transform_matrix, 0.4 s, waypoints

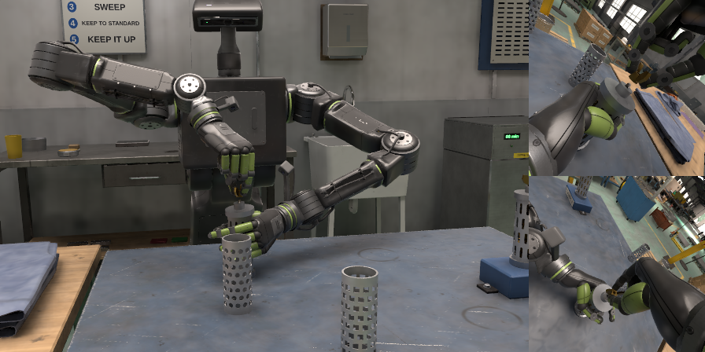R 455 -60 183, 5 4 -100, 81 58 7, 2, tips 15 36 124, 16 60 125, 7 46 63, -10 43 56, -22 42 51. L 444 -103 88, -17 -96 -21, -98 17 0, 0, tips 22 -46 117, 25 -77 128, 5 -42 105, -12 -53 116, -28 -104 102. Base. Camera 1477 -245 394, -96 22 -18, 23 97 -1
right matrix: -0.580 0.813 0.053 0.455 0.814 0.579 0.038 -0.060 0.000 0.065 -0.998 0.183; gripper: 0.002; thumb: 0.015 0.036 0.124; index: 0.016 0.060 0.125; middle: 0.007 0.046 0.063; ring: -0.010 0.043 0.056; little: -0.022 0.042 0.051
left matrix: -0.035 -0.985 -0.171 0.444 -0.205 0.174 -0.963 -0.103 0.978 0.001 -0.208 0.088; gripper: 0.000; thumb: 0.022 -0.046 0.117; index: 0.025 -0.077 0.128; middle: 0.005 -0.042 0.105; ring: -0.012 -0.053 0.116; little: -0.028 -0.104 0.102
base: 0.000 0.000 0.000

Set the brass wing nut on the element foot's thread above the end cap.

right matrix: -0.580 0.813 0.053 0.455 0.814 0.579 0.038 -0.061 0.000 0.065 -0.998 0.177; gripper: 0.000; thumb: 0.017 0.047 0.120; index: 0.018 0.048 0.121; middle: 0.007 0.045 0.063; little: -0.021 0.041 0.052
left matrix: -0.023 -0.984 -0.174 0.443 -0.203 0.175 -0.963 -0.102 0.979 0.013 -0.204 0.083; thumb: 0.022 -0.058 0.112; index: 0.025 -0.075 0.128; middle: 0.005 -0.039 0.101; ring: -0.012 -0.051 0.116
